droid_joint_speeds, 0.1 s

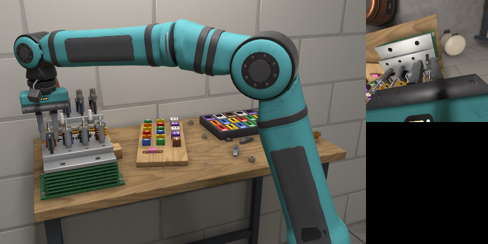R joints -40 14 81 0 85 49, 627 478 158, 0 0 -100, 15 99 0, 20. Base. Camera -335 613 531, 82 -46 -35, -49 -87 0

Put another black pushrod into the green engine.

[0.01, 0.03, -0.36, 0.00, 0.35, -0.01, 0.78, 0.000, 0.000, 0.00]
